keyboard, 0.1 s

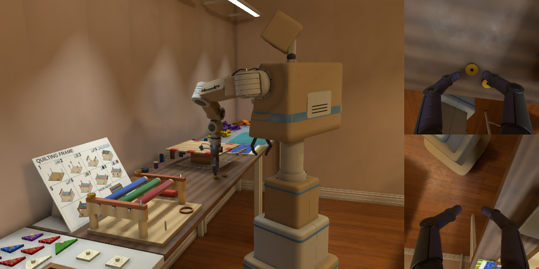R 318 450 1809, 0 100 0, -98 0 21, 37, tips 0 -27 146, 0 26 146. L 57 503 1662, 0 100 0, 19 0 98, 40, tips 0 29 146, 0 -28 146. Base. Camera 548, -1 18 98, 100 3 0

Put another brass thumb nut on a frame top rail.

L> f8 e1 x1
